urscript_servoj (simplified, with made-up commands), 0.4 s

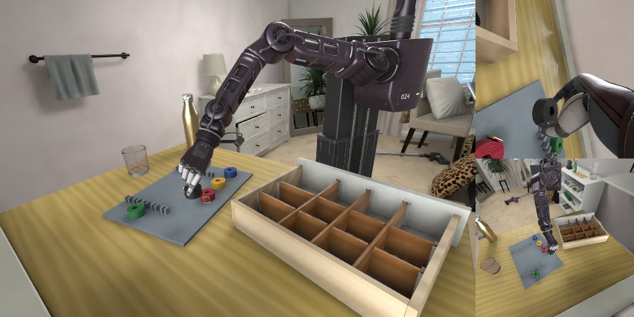R joints 37 116 -104 71 24 8 78, 92 -763 94, -23 -34 -91, 83 -56 0, 27, tips 12 10 104, 12 63 105, 5 37 56, -8 33 51, -18 33 46. Torso joints 703. Base. Camera 631 -861 391, -85 36 -39, 41 91 -7
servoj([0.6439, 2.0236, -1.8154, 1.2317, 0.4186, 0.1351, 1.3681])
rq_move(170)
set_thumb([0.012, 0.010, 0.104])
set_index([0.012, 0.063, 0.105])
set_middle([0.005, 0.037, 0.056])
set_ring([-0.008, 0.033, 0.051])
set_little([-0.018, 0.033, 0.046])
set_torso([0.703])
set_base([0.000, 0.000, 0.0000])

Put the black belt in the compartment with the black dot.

servoj([0.4265, 2.2238, -1.5466, 1.5538, 0.3955, 0.1084, 1.3912])
rq_move(217)
set_thumb([0.013, 0.025, 0.102])
set_index([0.014, 0.049, 0.102])
set_middle([0.005, 0.037, 0.053])
set_ring([-0.008, 0.033, 0.050])
set_little([-0.018, 0.034, 0.044])
set_base([0.000, 0.000, 0.0001])
